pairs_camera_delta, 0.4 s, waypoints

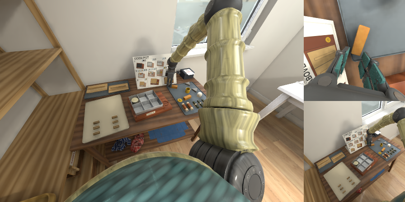R 174 -169 1014, 0 70 72, -20 70 -68, 37. Head -33 46. Camera 651, 0 -70 -72

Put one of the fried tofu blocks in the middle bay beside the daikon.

position x=-1 y=+0 z=-1 rotation rx=+0.1 ry=+0.0 rz=+0.0 grip=-15 | head pan=+0.1 tilt=+0.0
